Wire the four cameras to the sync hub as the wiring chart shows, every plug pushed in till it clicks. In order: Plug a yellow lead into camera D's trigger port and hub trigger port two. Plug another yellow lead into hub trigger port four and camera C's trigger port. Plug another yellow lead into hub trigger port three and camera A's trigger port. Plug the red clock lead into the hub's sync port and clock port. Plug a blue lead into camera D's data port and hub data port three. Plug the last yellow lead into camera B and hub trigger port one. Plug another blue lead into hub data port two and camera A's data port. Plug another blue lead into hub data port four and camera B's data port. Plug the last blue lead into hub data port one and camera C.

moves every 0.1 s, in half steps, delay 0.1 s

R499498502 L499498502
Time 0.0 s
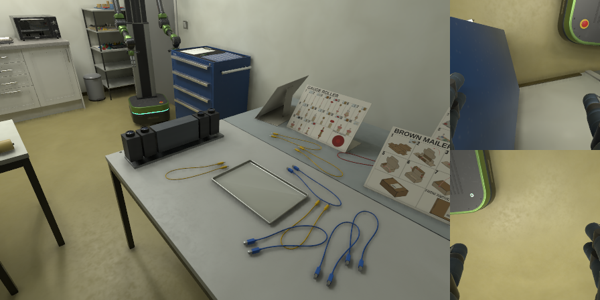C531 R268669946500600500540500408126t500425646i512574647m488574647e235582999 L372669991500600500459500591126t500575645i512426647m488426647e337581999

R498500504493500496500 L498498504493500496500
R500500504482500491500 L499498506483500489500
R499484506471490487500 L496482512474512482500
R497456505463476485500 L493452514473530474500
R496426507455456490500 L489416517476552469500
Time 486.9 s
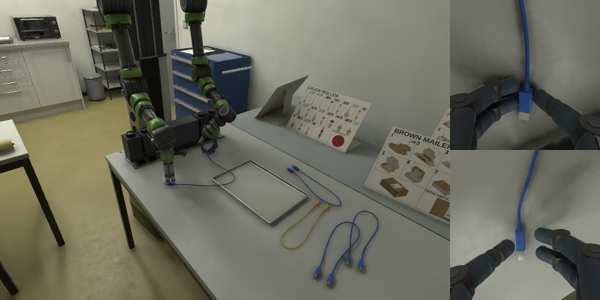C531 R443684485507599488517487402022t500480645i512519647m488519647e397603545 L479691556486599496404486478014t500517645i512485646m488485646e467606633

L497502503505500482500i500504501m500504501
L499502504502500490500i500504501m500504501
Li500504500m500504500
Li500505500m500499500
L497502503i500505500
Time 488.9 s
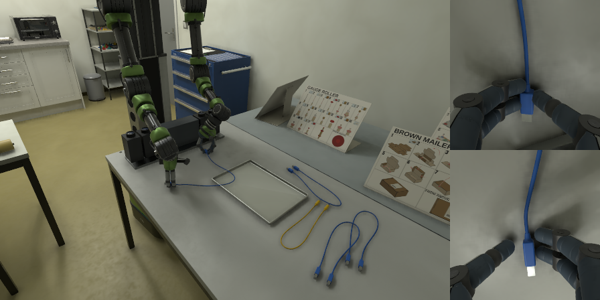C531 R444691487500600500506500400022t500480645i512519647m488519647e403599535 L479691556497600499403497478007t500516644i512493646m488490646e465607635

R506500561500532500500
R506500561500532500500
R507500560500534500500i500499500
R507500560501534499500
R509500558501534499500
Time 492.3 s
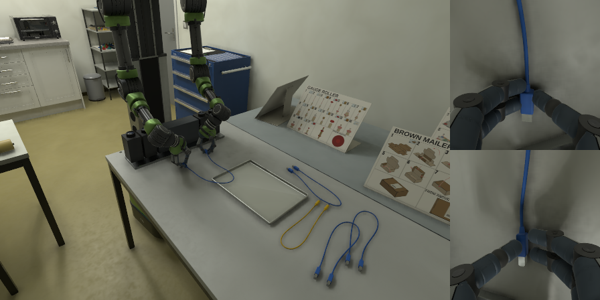C531 R452688520518596520437527428008t500487644i512512646m488512646e386608564 L479691556497600499403497478007t500516644i512493646m488490646e465607635

R501508504
R506504509500500500500
R508504511t500499501
R508504511t500499501
R508504511
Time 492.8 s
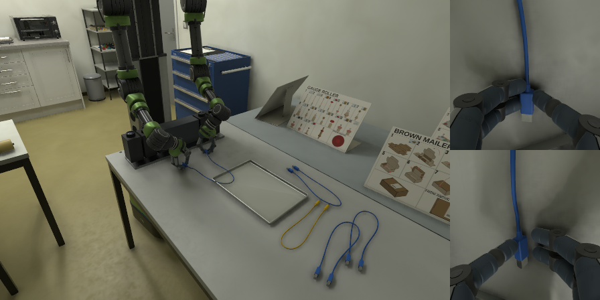C531 R453690521520595522437530428015t500483645i512515647m488515647e387608563 L479691556497600499403497478007t500516644i512493646m488490646e465607635

R507504510
R507504510499500501500
R506504509496500504500
R506502509488500511500
R506502509480500517500i500501500m500501500
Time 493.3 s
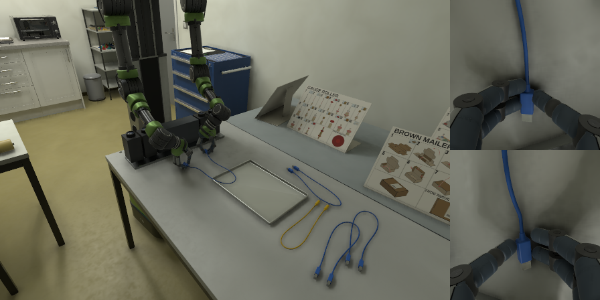C531 R454690523518596520436528428015t500482646i512515646m488515646e387608563 L479691556497600499403497478007t500516644i512493646m488490646e465607635

R504504510476500521500
R503504509476500521500t500506499i500497500m500497500
R501502504480500517500i500496500m500496500
R500502503486500511500t500506500
Rt500499500i500499500m500501500
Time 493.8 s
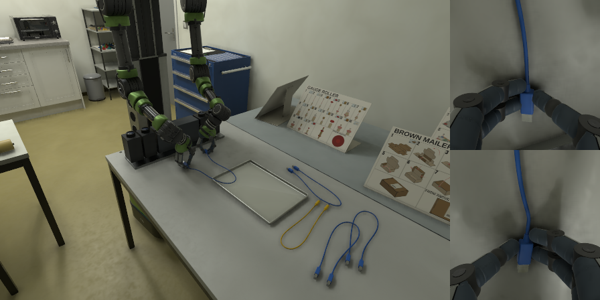C531 R455691523505600505434506425010t500486646i512513646m488513646e385609567 L479691556497600499403497478007t500516644i512493646m488490646e465607635

R499500501497500503500t500507497i500496499m500496499
Rt500514494i500490497m500490497
Rt500519491i500487495m500486495
hold
hold
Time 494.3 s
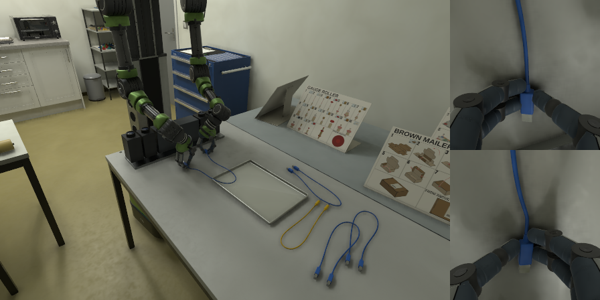C531 R455691523503600502434504425007t500488645i512511646m488513646e385609568 L479691556497600499403497478007t500516644i512493646m488490646e465607635

hold
R499484501500504500500 L501486501500498500500
R499468501 L503468500503496500500
R500446503497496500500 L506446503500504497500
R501438504492480500500 L507434507496518493500
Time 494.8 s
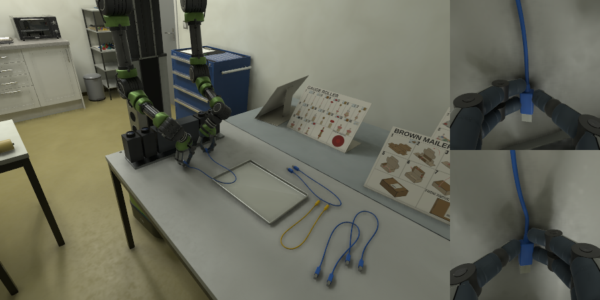C531 R455688523502600503433504426007t500488645i512511646m488513647e384609568 L480688556497600500403497477007t500516644i512493646m488490646e464607636

R500444503482456498500 L514442514489538483500
R497460500473434498500 L524458519485556476500
R496474499467420501500 L534474523485568470500
R497480497466414502500 L538480525486572469500
R497482497467412504500 L539482526489574469500
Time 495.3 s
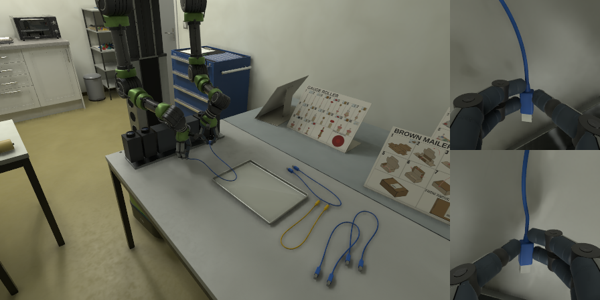C531 R455678523505599487468489406007t500488645i512511646m488513647e382609570 L485678559510599489401512512007t500516644i512493646m488490646e462608641

R497484497469410505500 L538482528492576469500
R499484499470410509500 L536482529495576469500
R499482499472410511500 L538482530499576470500
R500478500471410514500 L538480530502574470500
R501474499471410514500 L539476529505574470500
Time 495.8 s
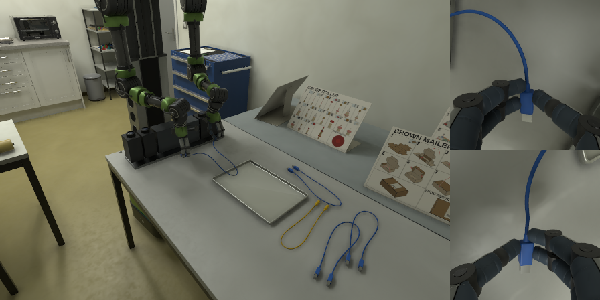C531 R455675522515595472529468410007t500488645i512511646m488513647e381609571 L493674564521594475425532557007t500516644i512493646m488490646e459609647

R504468496467410515500 L539470529506574469500
R504464496466412516500 L540464530508574470500
R504454496464414518500 L539456532512574472500
R503442497464414521500 L540446533515574472500
R504424499461416521500 L545430538517574472500
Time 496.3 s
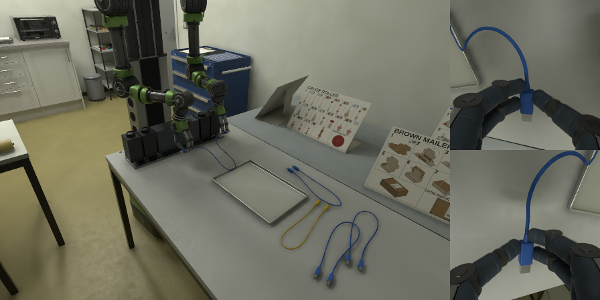C531 R456668520527589463581458459007t500488645i512511646m488513647e378609573 L502667571524591466476540588007t500516644i512493646m488490646e457609653

R509404497460416522500 L550414540520574475500
R511382497457422522500 L556392543523572475500
R513364496456428523500 L559378546526568478500
R513352499457438522500 L557368551526562481500
R511348500459448518500 L556366552527556482500
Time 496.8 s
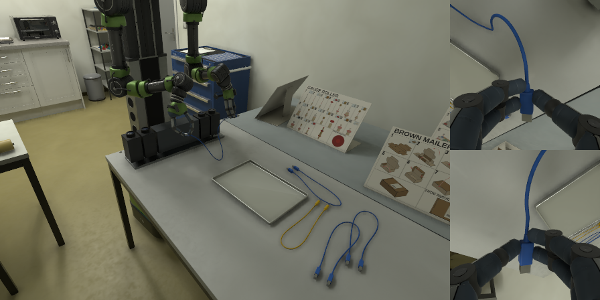C531 R458645519538582457592471526007t500488645i512511646m488513647e372608574 L514648579522592466534525591007t500515644i512493646m488490646e454609657

R510348502463458513500 L553366552526550483500
R508354500466466511500 L549370550526544483500
R507366502469474508500 L543380545523536486500
R506380503472480505500 L536394540520530486500
R506398503477484502500 L529410533517524489500
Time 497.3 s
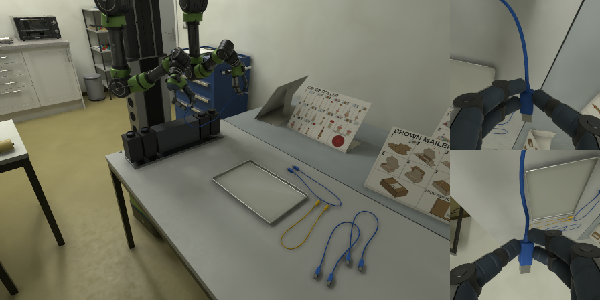C531 R460610519544573448579495561007t500488645i512511646m488513647e374609573 L526617592522595477569502572007t500515644i512493646m488490646e457609651

R503418503483488500500 L524428527514518489500
R501448501 L512454516509512492500
L506478509
R499492501497500500500
L499498501500500500500
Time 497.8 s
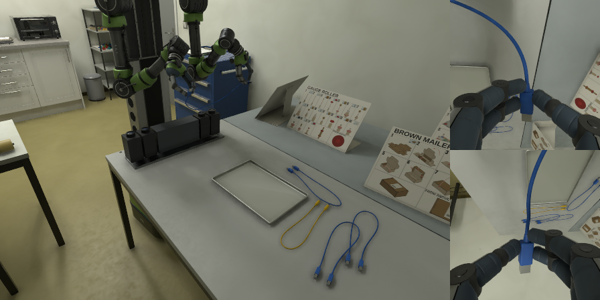C531 R461597519548568445575502566007t500488645i512511646m488513647e379609572 L530605596525595482576492564007t500515644i512493646m488490646e461609647

hold
R499500501
B498499500
B491496499
B481491498
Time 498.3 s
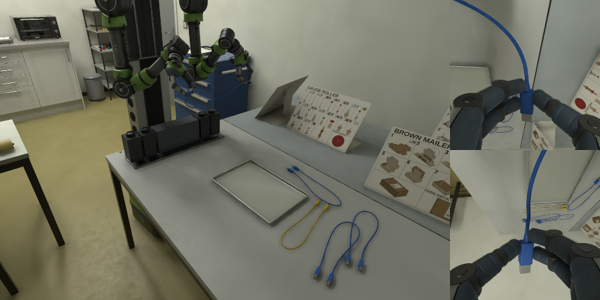C531 R461597519547568444575502566007t500488645i512511646m488513647e378609572 L530605596525595482576492564007t500515644i512493646m488490646e461609647

B469487497
B460482496
B451479495
B445476495
B441474494
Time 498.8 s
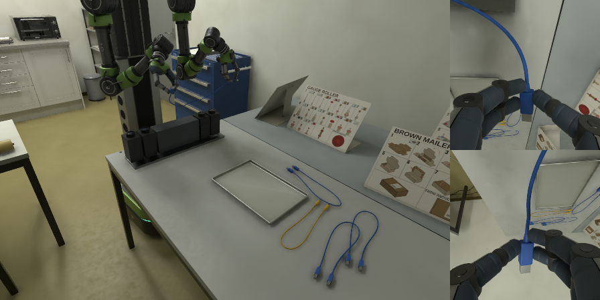C531 R439597527547568443576502565007t500488645i512511646m488513647e359609579 L509605602525595481577492563007t500515644i512493646m488490646e443609653

B440473494
B440474494
B442475494
B446476494
B452479495
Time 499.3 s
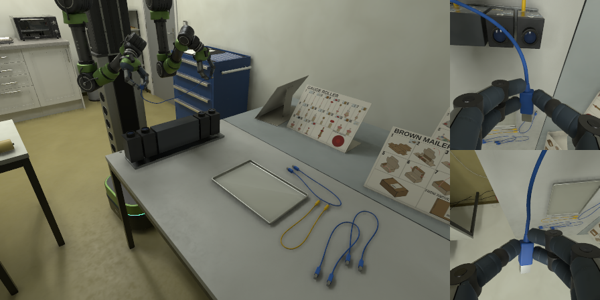C531 R404597538545568442577502563007t500488645i512511646m488513647e327609592 L476605612525595481579492561007t500515644i512493646m488490646e412609664

B459482496
B469486497
B480491498
B491496499
hold
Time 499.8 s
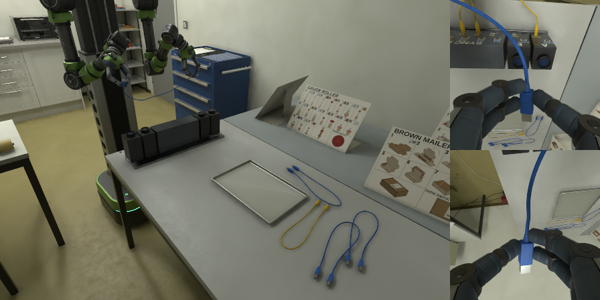C531 R384596545545568442578502562007t500488645i512511646m488513647e306609601 L457604618525595480579492560007t500515644i512493646m488490646e392609671

hold
hold
hold
hold
hold
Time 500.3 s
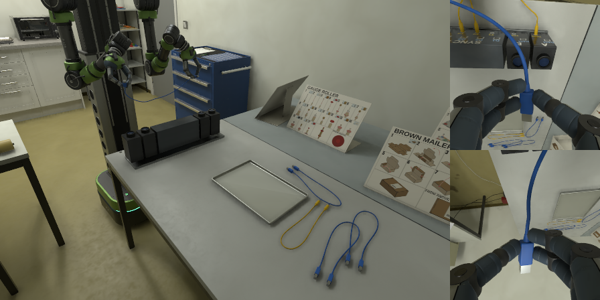C531 R386597544544568442578502562007t500488645i512511646m488513647e306609601 L459605617524595481579492560007t500515644i512493646m488490646e392609671

hold
hold
hold
R499500501 L499500501
R497508503e500510500 L497508503e500510500
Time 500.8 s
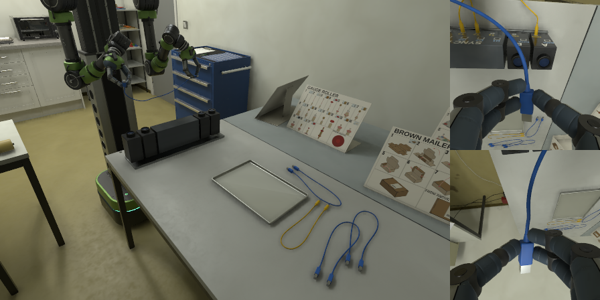C531 R386597544545568442578502562007t500488645i512511646m488513647e305609601 L458605617524595481579492560007t500515644i512493646m488490646e392609671

R497520503e500522500 L497520503e500522500
R497528503e500532500 L497528503e501532499
R499524501e501526499 L499522501e501526499
hold
hold
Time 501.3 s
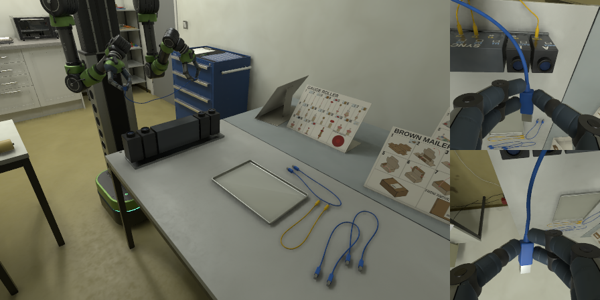C531 R386601544545568442578502562007t500488645i512511646m488513647e305613601 L458609618524595481579492560007t500515644i512493646m488490646e392613671

hold
hold
R508492521499492504500 L502498518506502503500
R517490541497484509500 L505500538513504507500
R513512562502474518500 L498516561519506512500
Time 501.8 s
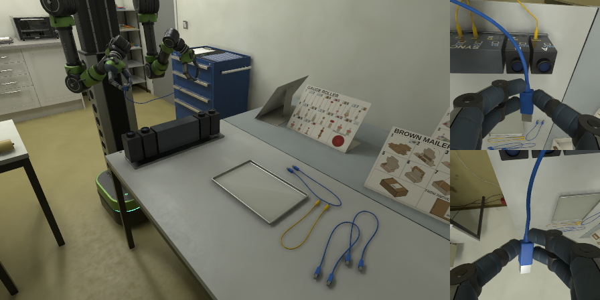C531 R386601546545568443577504564007t500488645i512511646m488513647e305614601 L458609619523596482580492560007t500515644i512493646m488490646e392613671

R499546571511468524500 L484538570523504516500
R476588563526470527500 L465560558517502516500
R456618549540476527500 L449574531509500517500
R444638533550484528500 L441580499499500518500
R440644523558490529500 L436580475494500519500
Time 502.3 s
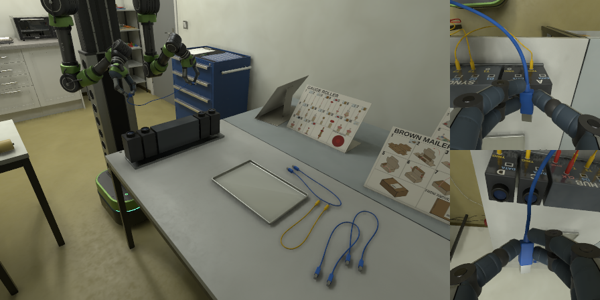C531 R384617559541584464561504579007t500488645i512511646m488513647e298613601 L452621630511599493582495557007t500515644i512493646m488490646e386614678

R444648516559498531500 L435580458492500520500
R448646512559504531500 L433580451491502522500
R455642504555508529500 L433576451491502522500
R462634494546512524500 L436568454491502522500
R475616482533510517500 L445558459494502519500
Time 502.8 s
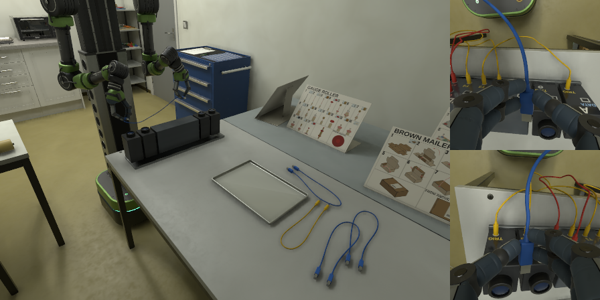C531 R372650563521598505563483576007t500488645i512511646m488513647e293612606 L438638621496599487582510556007t500515644i512493646m488490646e382613685

R489598476520508511500 L454546467496502516500
R508574474 L465534476498500511500
R516552477500500500500 L477522484497500509500
R515528484 L486512492
hold
